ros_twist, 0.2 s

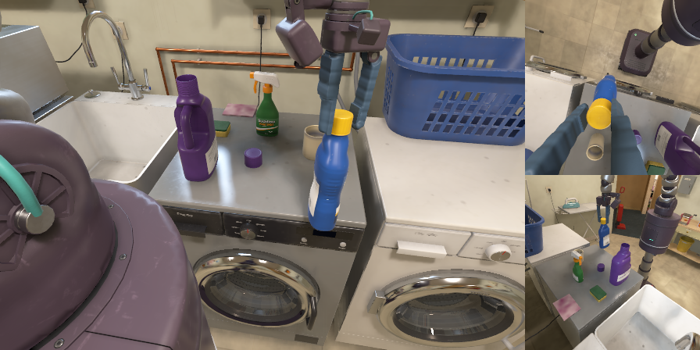R 440 -265 1120, -10 1 -99, -43 90 5, 48. Camera -53 -215 1397, 76 12 -64, 16 -99 -1

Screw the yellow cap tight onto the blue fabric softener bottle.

twist: {linear: {x: 0.093, y: -0.003, z: -0.009}, angular: {x: -0.15, y: -0.11, z: -1.74}}
gripper: {position: 0.039}
